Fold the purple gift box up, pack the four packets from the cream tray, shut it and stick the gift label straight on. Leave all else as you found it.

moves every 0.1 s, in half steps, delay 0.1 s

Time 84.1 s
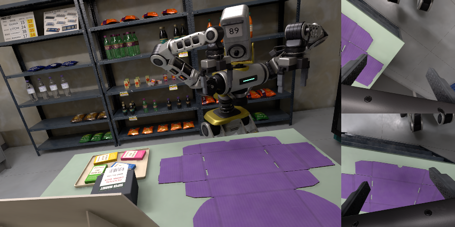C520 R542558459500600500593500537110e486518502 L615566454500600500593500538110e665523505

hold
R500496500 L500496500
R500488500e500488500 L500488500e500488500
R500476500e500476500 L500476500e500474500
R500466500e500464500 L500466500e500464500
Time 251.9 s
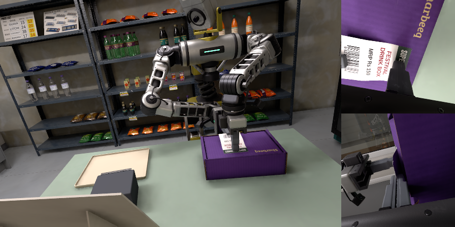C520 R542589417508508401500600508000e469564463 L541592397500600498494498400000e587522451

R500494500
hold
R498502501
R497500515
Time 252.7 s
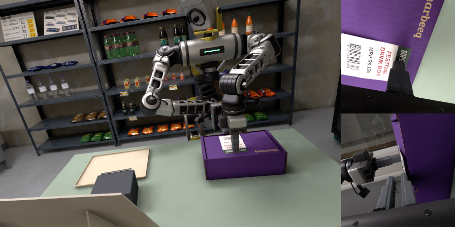C520 R541587425508509401500600509012e468565464 L541592397500600498494498400000e587522451

R467474563e462532548 L500484516
R463470552500500500500e456528550 L501484541e540458495
R465474545e459524551 L503496563e550454497
R475482529e470516539 L506516547
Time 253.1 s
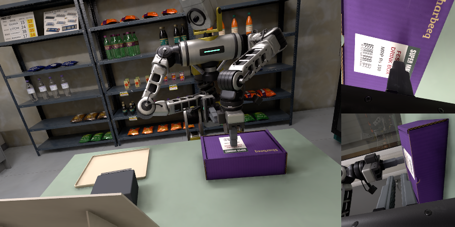C520 R534581441509509401500600509012e461572474 L541590403500600498494498400000e591517450

R485488516e484508524 L501528517
L498524501
R498500501 L498512501
L500498506
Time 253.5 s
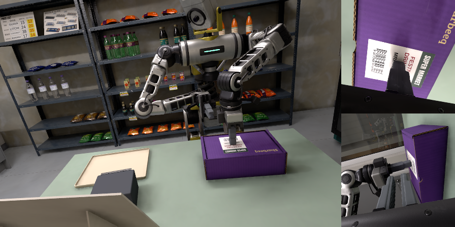C520 R531579444508509401500600509012e457574479 L542593407500600498495498400000e596515450

L499484514
L501482538
L504494560
L502516543
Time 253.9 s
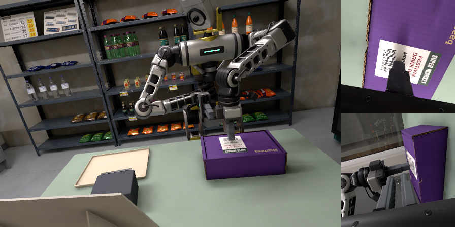C520 R531579444508509401500600509012e457574479 L542590413500600498494498400000e598512450

L500528513
L500522500
L500512497
L499496490
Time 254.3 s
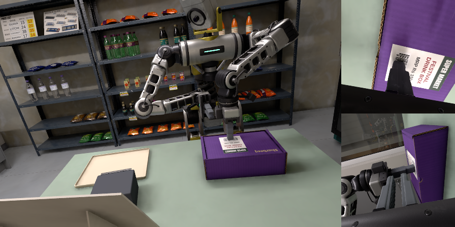C520 R531579444508509401500600509012e457574479 L542593417500600498494498400000e601512450

L499482477e491492502
L498478457e480498501
L498484442
L494496429
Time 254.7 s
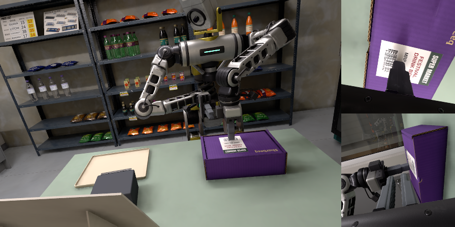C520 R531579444508509401500600509012e457574479 L542590410500600499494499400000e599511450

L495506423
L497518447
L500530479
L500524494
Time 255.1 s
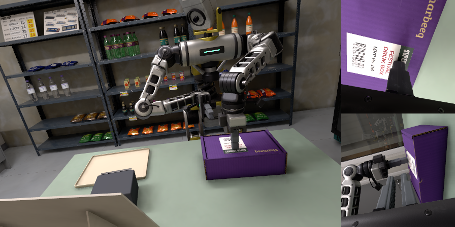C520 R531579444508509401500600509012e457574479 L541592397500600499494499400000e588520451

R500500500
L500504500
L500488500
L500482500
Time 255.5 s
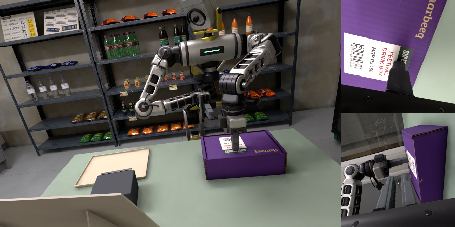C520 R531579444508509401500600509012e457574479 L541592397500600499494499400000e587522451

L500486500
hold
hold
R500500500500500500540 L505476503500500500540e510476499
